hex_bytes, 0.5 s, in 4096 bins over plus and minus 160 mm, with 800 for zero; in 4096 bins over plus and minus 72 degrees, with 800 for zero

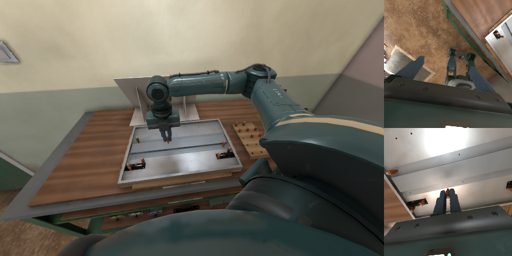R -99 374 356, 0 100 0, 99 0 15, 10. L -384 115 -4, 0 100 0, 78 0 63, 110. Base. Head -39 42. Camera 487, 0 67 74, 100 0 0

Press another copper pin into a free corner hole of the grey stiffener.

7AA2AE816800800800FFF800800800800800800000800800800800800
